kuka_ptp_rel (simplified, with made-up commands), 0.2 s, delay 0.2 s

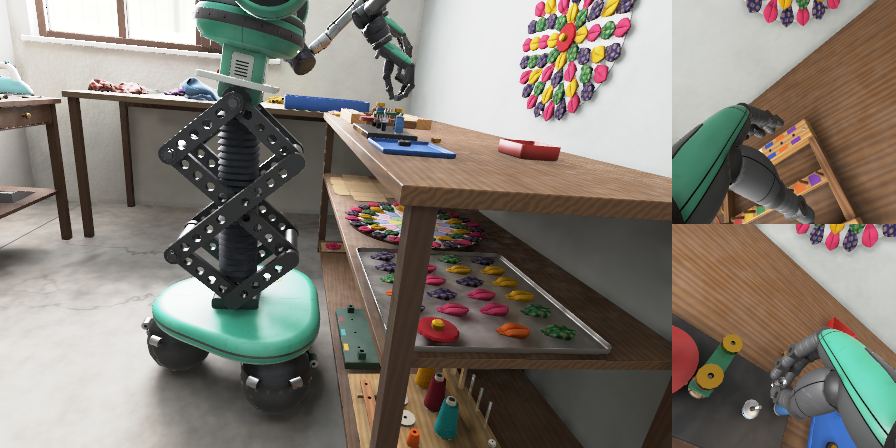R joints 104 30 -102 129 52 -87 104, 401 -3 919, 1 0 -100, 100 -1 1, 5, tips 15 37 124, 24 57 126, 6 58 125, -10 43 56, -22 42 51. L joints 30 58 13 117 61 -99 16, 468 392 1051, 0 0 -100, -100 0 0, 96, tips 15 12 123, 21 -106 124, 4 -106 125, -13 -107 122, -28 -104 102. Torso joints 231. Base. Camera 119 -1169 916, 12 94 -31, 99 -10 9

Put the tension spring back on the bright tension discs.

R: PTP_REL {A1 -0.88, A2 -0.43, A3 -0.94, A4 -0.04, A5 -1.40, A6 0.05, A7 0.76}
R: GRIP(0.0)
R: SET_thumb({thumb_x -0.2, thumb_y -2.5, thumb_z 0.1})
R: SET_index({index_x -0.1, index_y 2.0, index_z 0.5})
R: SET_middle({middle_x 0.0, middle_y 0.8, middle_z 1.0})
R: SET_ring({ring_x 0.1, ring_y -1.1, ring_z 3.3})
R: SET_little({little_x 0.6, little_y -1.1, little_z 1.8})
L: PTP_REL {A1 -0.09, A2 -0.02, A3 0.11, A4 0.01, A5 0.01, A6 0.00, A7 -0.04}
